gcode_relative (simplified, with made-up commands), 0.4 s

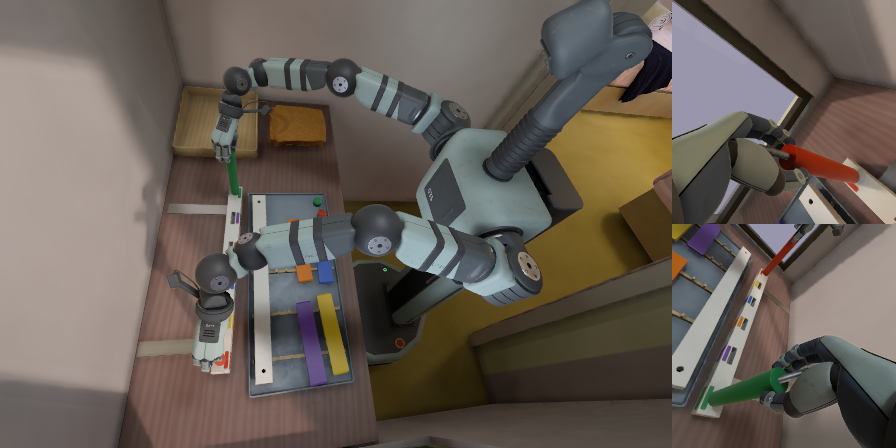R 647 -261 1007, 0 0 -100, 42 91 0, 24, tips 13 20 105, 20 57 106, 5 56 106, -9 34 55. L 658 267 1007, 0 0 -100, -17 -99 0, 27, tips 13 -19 104, 20 -58 105, 5 -58 105, -8 -33 55. Base. Camera 546 391 1727, -22 -49 -84, -98 11 19

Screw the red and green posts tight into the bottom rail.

T1 G91 G1 X0.2 Y0.4 Z-0.1 A0.0 B0.0 C0.0 S6.5
T1 M100 (thumb) 2.0 15.8 -5.7
T1 M100 (index) -1.5 -5.7 -2.5
T1 M100 (middle) 0.0 -5.2 -3.4
T1 M100 (ring) 0.0 -0.1 -2.5
T2 G91 G1 X0.0 Y0.0 Z0.0 A0.0 B0.0 C0.0 S9.0
T2 M100 (thumb) 0.0 -7.4 -1.8
T2 M100 (index) -0.8 3.6 -0.7
T2 M100 (middle) 0.0 3.8 -1.6
T2 M100 (ring) 0.0 0.0 -1.1
